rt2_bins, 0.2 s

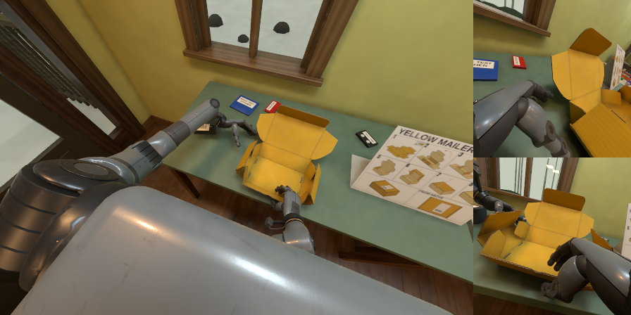R 340 -63 53, 27 39 -88, 96 -18 22, 35, tips 17 21 123, 26 73 124, 6 73 125, -15 73 121. L 569 147 64, -40 -73 -56, -91 40 12, 96, tips 17 13 122, 29 -104 124, 6 -107 125, -18 -107 121. Base. Head 21 60. Camera 113 23 694, 46 18 -87, 36 -93 0

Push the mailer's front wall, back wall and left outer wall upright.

0 128 128 128 128 128 128 159 128 128 128 128 128 128 128 128 127 128 128 128 128 128 127 128 128 128 0 128 128 128 128 128 128 128 128 128 128 128 128 128 128 128 128 128
